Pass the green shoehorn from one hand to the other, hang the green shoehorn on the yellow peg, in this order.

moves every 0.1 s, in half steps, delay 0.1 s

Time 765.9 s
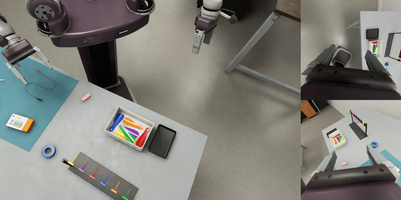C565 R413686350560552439426508434094e377586386 L572672388503593464436474427094e531564428

hold
R502500500500498500500 L502500500
R506502499500494502500 L504500499501502496500
R510506497499486504500 L508500497503506492500
R516512498501480506500 L513500496506510489500
R523516497501474508500 L519500495506512483500
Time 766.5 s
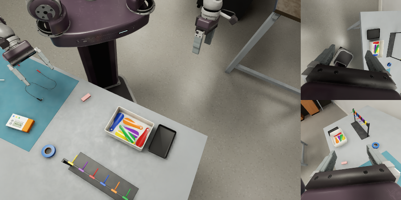C565 R415687349564554445432506427094e378587382 L573672388507594466432479430094e531564427

R525518493499468508500 L523500493507514479500
R527518494499464508500 L525500491507516477500
R527518496501464510500 L525500491508518475500
R527518498501464510500 L527498492508518475500
R525518495501466510500 L527498492508516475500
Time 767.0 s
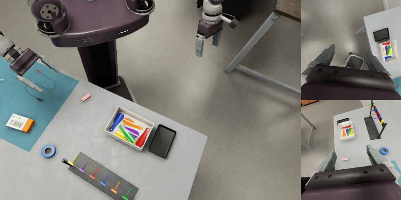C565 R423693348574559468460501408094e382588369 L580672385522593471420500441094e530565425

R525520495499466510500 L527500494510516475500
R525520495499464510500 L527500494510518475500
R523520493497464510500 L525498491508518475500
R523518493496466512500 L524498489508516475500
R523518491496466512500 L525498491508516475500
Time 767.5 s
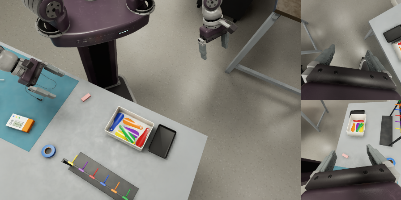C565 R430699346574566493493497400094e391590357 L587673383539588473414525456094e532565422

R523520491495466509500 L527498492510516475500
R521520491495466509500 L524498489510518475500
R520520491494466511500 L520498489509518477500
R521520491494466511500 L516496484507520477500
R521518491495466509500 L513498482507520477500
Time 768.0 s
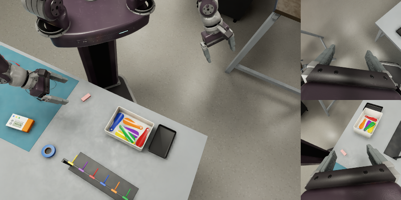C565 R437705343566574513526494404094e402593348 L594672379553580472416547474094e534567418

R522518489495466509500 L511498481505520478500
R522520487492466511500 L509498479505522478500
R524520487491466509500 L507498479507522479500
R524518485491466509500 L507498479507522479500
R525518483491466509500 L505498478507522479500
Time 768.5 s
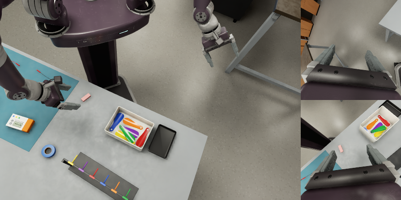C565 R444711339552581528557492418094e414596341 L597672373562570465424565495094e537570414

R525520483491466509500 L505498478507522479500
R525520483489466509500 L507498479505520478500
R525518483489466509500 L507498479505520478500
R527518482489466507500 L505498478507522479500
R529518482489466507500 L505498477507522477500
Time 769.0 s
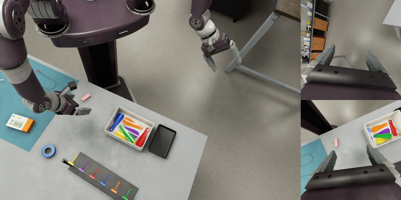C565 R452717334533588535583491446094e427600337 L599672366568558455442580516094e540574409

R529518482489466507500 L503500476507522479500
R531518480487466506500 L501500478507522479500
R533518480487466504500 L497500477505522478500
R535518481487466504500 L493500475505524478500
R535518481485466504500 L489500474505524480500
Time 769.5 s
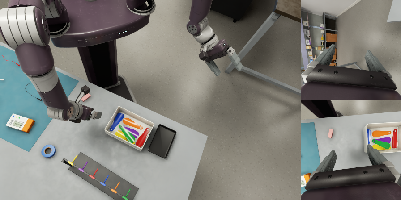C565 R461723329516593533597491477094e440604336 L599673358567548444464588532094e545578405

R537518481485468504500 L486502474503524480500
R537516479487468504500 L484502473503524480500
R537518481488466502460 L482504471503524480500
R537518481486466502460 L480502471503524480500
R541516484486466502460 L480502473505524480500
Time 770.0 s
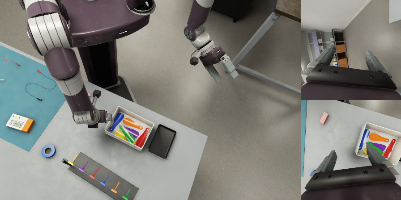C565 R471728324505596526600493507061e452609337 L595674351562539432487591540094e548584401

R543514484486466500477e524510503 L480502473505526480500e509522493
R546516486486466498500 L480504473503526480500
R548516489486466498500 L480504473503524480500
R548514487484466498500 L480502471503524482500
R548516487484466498500 L480504473505524482500
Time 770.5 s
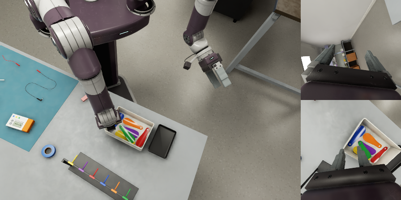C565 R484733320499599514592496540038e463614340 L590675342551531420513589543094e551589398

R548516487486466498500 L479504475505524480500
R544514488486468498500 L481502477503522482500
R540510491488472498500 L483502479502518486500
R529506494490480497500 L486500486501514490500
R517506496494488497500 L491500493501508494500
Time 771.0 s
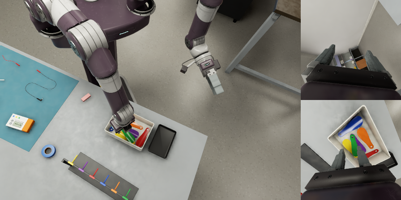C565 R496737317498600502577500563038e470619344 L586677336540527412534584542094e553593396

R507502497496494499500 L494498497501504496500
L494498499
R498498502 L496498501
hold
hold
hold
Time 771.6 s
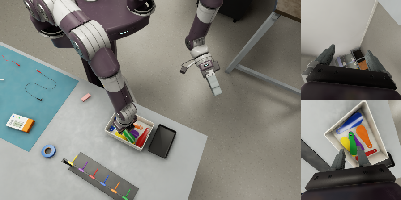C565 R497737317498600500576501565038e471620344 L585677336539527412536584541094e553594396

hold
R496496501 L495496503
hold
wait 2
R500508500500498498500
R504520499500494498500
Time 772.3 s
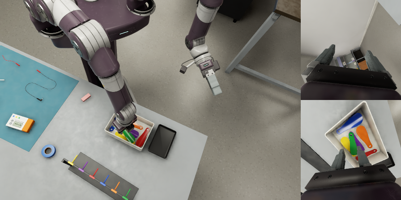C565 R497738317499600500575501566038e471620344 L585677336539527412536584541094e553593396

R507540497502492498500
R508554497502490498500
R508554497500490498500
R506546499
R500530500500498500500
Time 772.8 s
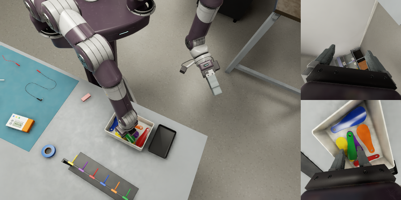C565 R499751316499600502570499571038e473633342 L585677336539527412536584541094e553593396

R498514502
R498504502
hold
hold
R498504502
R498510502498500498500
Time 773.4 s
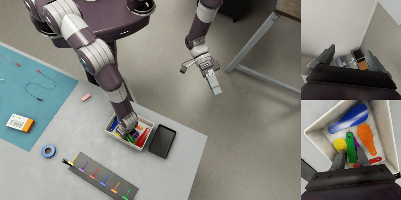C565 R499753316499600502570499572038e473635342 L585677336539527412536584541094e553593396

R498510502
R498508502
hold
hold
R498498500500498500497
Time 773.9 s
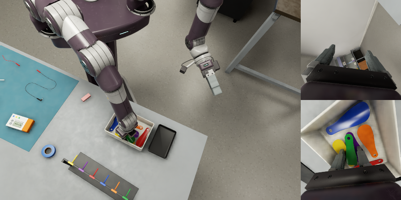C565 R499755316500600501570499572038e473637342 L585677336539527412536584541094e553593396

hold
R498498502500500500497
hold
R498498502498500500497
hold
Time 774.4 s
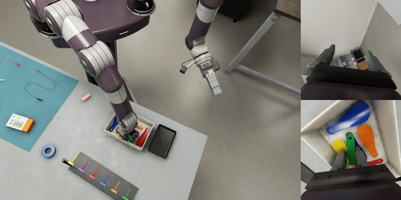C565 R499755316500600501569499572032e473637342 L585677336539527412536584541094e553593396

hold
hold
R498482502
R498464502
R498440502
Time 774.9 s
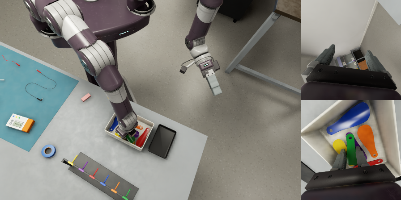C565 R499753316500600501569500572032e473633342 L585677336539527412536584541094e553593396

R496426501
R496434501
R498454502
R498476502
hold
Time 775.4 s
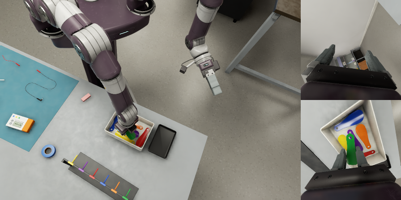C565 R499738316500600500569500572032e472621344 L585677336539527412536584541094e553593396

hold
hold
R498496502502504498500 L492498499500504498500
R497492504504508499500 L487498494501508494500
R495488507508514499500 L480502487499514490500
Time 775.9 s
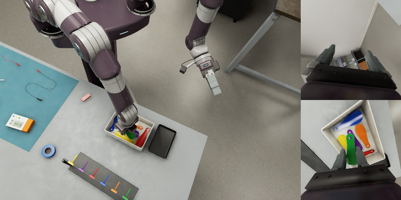C565 R499737316500600502571498570032e471621344 L584677335537526411539583540094e553594396

R495484509510522497500 L472506482498520486500
R494480511514528498500 L465508477499526482500
R492478513516532498500 L457510474501530480500
R494476513517534496500 L456508471499530478500
R494476513517532496500 L455510473499530478500
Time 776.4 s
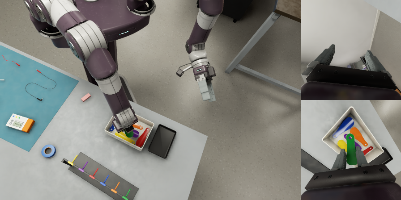C565 R498732319505599515587489548032e468617342 L575680328519521404560575528094e556599393

R494476513517532496500 L453510477497532477500
R494478513517534496500 L450512483495532479500
R494476511517534496500 L447514488493532481500
R494476513517532496500 L445514492490532482500
R494476513517532496500 L444516494490532482500
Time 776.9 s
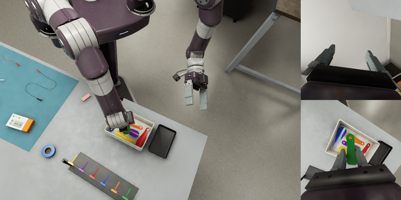C565 R497726322514595527597481516032e464614340 L562684323493515401579562504094e558607389

R496476512517532496500 L442514496490534482500
R496476514517532496500 L442514498490534484500
R496476512517532496500 L443516500488532484500
R496474512517534496500 L443516504488532484500
R494476511517534496500 L443516506486532486500
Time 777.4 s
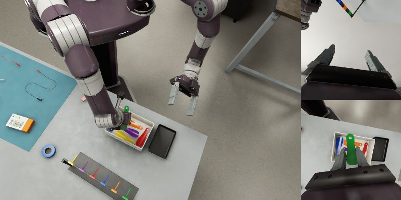C565 R497719325526590535596479482032e459610339 L547688322465508407584548473094e559616386

R496476512517532496500 L442516508486532488500
R496476512519532497500 L444516512486534488460
R496474512517532496500 L446518513486534488460
R496474512517532496500 L446516513486532488464
R496476512517532496500 L447514515485532490500
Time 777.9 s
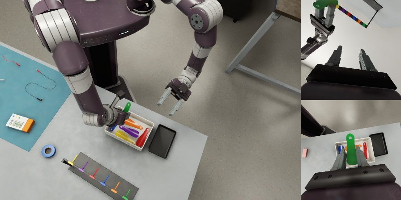C565 R497713327540583538585482450032e453605339 L532693325438501421575532442044e558625382

R497476510517532496500 L451514515485534492500
R497474510517534496500 L455514516485534494500
R497476510517534496500 L457512518487534494500
R499476510517532496500 L459510520487534494500
R499474510517532496500 L459510518486534496500
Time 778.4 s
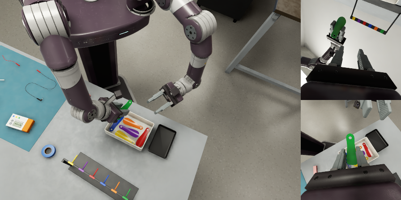C565 R496706329555576536564490424032e448601340 L520697329417496445554518417044e556634378

R497474510517532496500 L461510519486534496500
R497476508517532496500 L461512519486534496500
R497478508514528498500 L465510517488532496500
R497482508512524498500 L471508516490526497500
R497486506508516497500 L480506511492518497500
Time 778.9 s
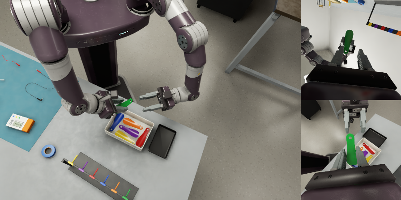C565 R496700331565570529540501408032e445596343 L510700333404495473527506404044e551641373

R499490504504510499500 L487502508494510499500
L493500505498504500500
hold
hold
hold
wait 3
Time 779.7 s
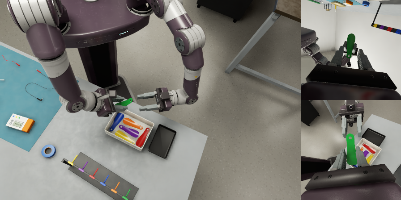C565 R496699331567569527536503407032e444596343 L509701334403494478522504403044e550642372

R499500504
hold
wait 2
L490490501500502500497
L482480499
L470468496500500498497
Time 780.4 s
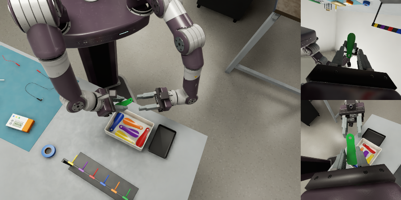C565 R496700331567569527536503407032e444596343 L506698333403495478522504402038e549640372

L461460492500500498500
L463460493500502498497
L468468496
L478478497
L488486498
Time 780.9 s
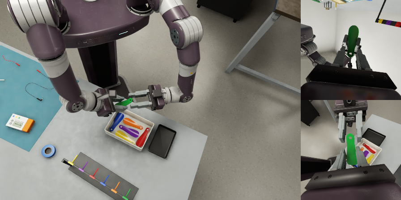C565 R496699331567569527536503407032e444596343 L498691331402496479521504402035e543630370

L494492501
hold
hold
L500498502500500500497
hold
hold
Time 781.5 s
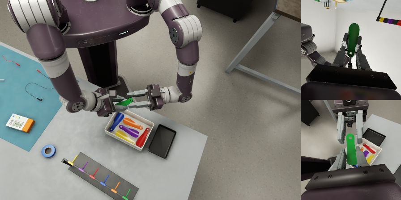C565 R496699331567569527536502407032e444596343 L498690331402496479521504402032e543629369

L500498502500500500497
hold
L499498504500500500497
hold
L498500502500500500497
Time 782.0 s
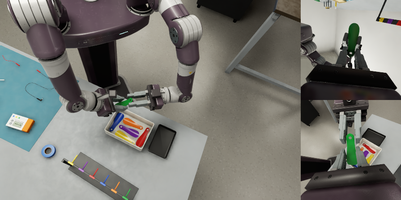C565 R496700331567569527536502407032e444596343 L498690331402496479521505402026e543629369

hold
L500498502498500500497
hold
L500498502500500500500
hold
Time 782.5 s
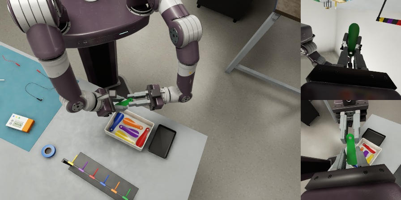C565 R496700331567569527536502407032e444596343 L498690331402496479521504402022e543630369

hold
R500498502500500500495 L498498502500500500495
R500498502500500500530
L497498504500500500495
hold
hold
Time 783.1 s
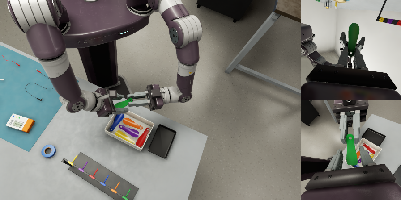C565 R496699331567569527536503407062e444596343 L498690331402496479521504402021e543629369

R498496502
R488488498
R477480493500502500500 L498498502
R456470486498508502500 L492502497500498498500
R434466479495516503500 L485506490503494494500
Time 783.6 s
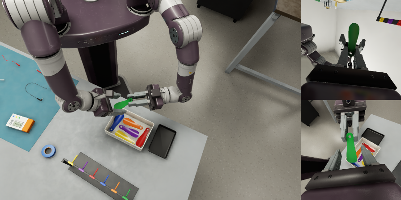C565 R489694328567570524531502405062e440592344 L497690330403497478522505403021e542629369

R419472474493524505500 L473514478505488491500
R411480471491530509500 L462520468508482487500
R409484469489532509500 L451528459512478484500
R411484469489534509500 L446532452513474480500
R409484469488534510500 L444534450513472478500
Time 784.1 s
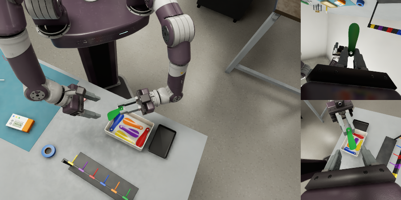C565 R465689319566575497503493400062e425583351 L485698319409513461540509409021e533626366

R409486471488534510500 L444534450515472478500
R409486471488534510500 L444534450515472478500
R407484469488536510500e466478524 L444534450513470478500
R407484469488536510500 L446536450513470478500
R407484469488534510500 L448536452516472476500
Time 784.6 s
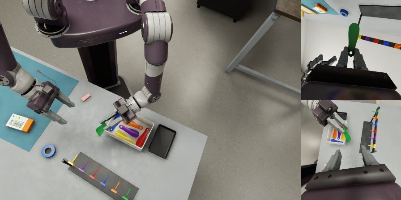C565 R442685310556578471474483405062e414577359 L471707306424534445561510422021e514622363

R411486473490534511500 L448534454516472476500
R417484474490532511500 L448532452513472478500
R438488481493524507500 L448532454513472478500
R463492489495516505500 L450532455513472478500
R482494495 L455528461513474482500
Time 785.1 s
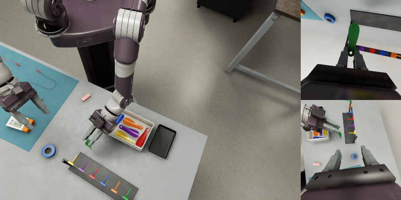C565 R423682303541578454454474415062e409576364 L456717293448556435580505440021e494624363

L464522469510478485500
L475514480508484489500
L485506490505490493500
R501498504 L494502497
hold
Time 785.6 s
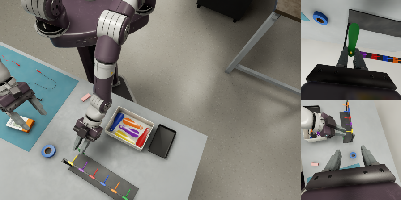C565 R422682303540579453453474416062e409575365 L450721287462564433587501451021e485627364

hold
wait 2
L503498505
R504498503
L504498503
hold
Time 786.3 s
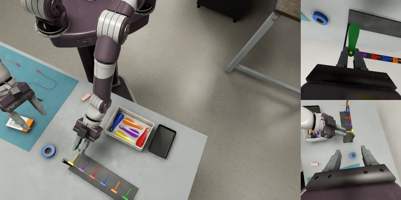C565 R422682303540579453453474416062e410576364 L450721287462564433587501451021e485627364

hold
hold
L500500498
L501500492
L500502486
L499502482
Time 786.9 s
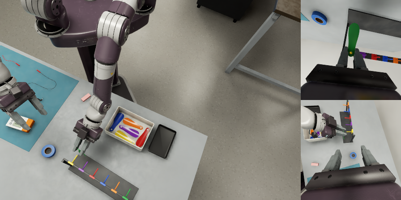C565 R422682303540579453453474416062e410576364 L450722285462564433587501451021e485629364

L494502483
L492500483
L492500485
L492498487
L493498491
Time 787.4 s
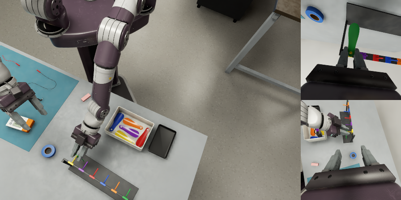C565 R422682303540579453453474416062e410576365 L448723280462564434587501451021e485634363

L497498495
L498496498
L500498502
hold
hold
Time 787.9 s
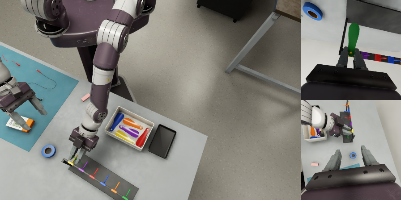C565 R422682303540579453453474416062e410576365 L447723278462564433587501451021e484635363

L502498502500500500524
hold
L501496504
hold
hold
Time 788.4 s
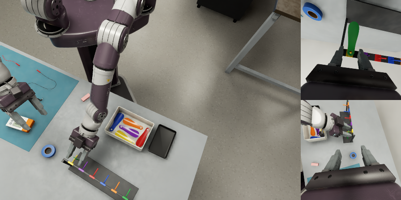C565 R422682303540579453453474416062e410576365 L448722278462564433587501451045e485635363

L505498511
L510494518
L516486529
L522480542
L529470553
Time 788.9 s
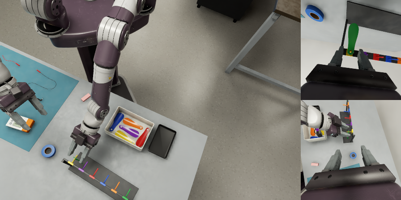C565 R422682303540579453453474416062e410576364 L451720284462564433587501451045e486628364

R501496504 L532462559
L532458559
L529458553500500500500
L521466539
L512478526
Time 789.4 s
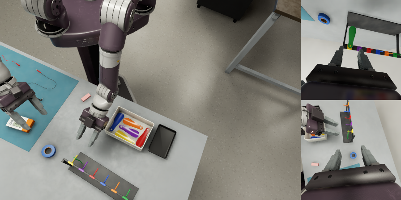C565 R423682303540579453453474416062e410575365 L458711297462564433587500451045e489612368

L506490513
hold
hold
hold
R501498504
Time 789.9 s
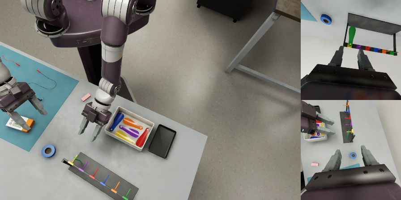C565 R422682303540579453453474416062e410575365 L459709299462564433587501451045e490610369

hold
hold
hold
hold
hold
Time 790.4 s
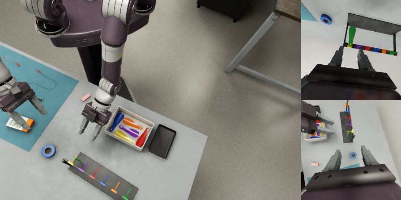C565 R422682303540579453453474416062e410575365 L459709299462564433587501451045e490610369

hold
hold
hold
hold
hold
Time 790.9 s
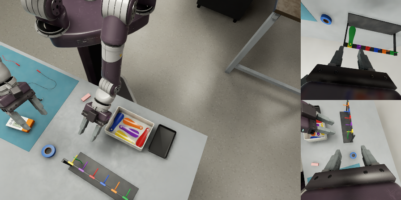C565 R422682303540579453453474416062e410575365 L459709299462564433587501451045e490610369

done
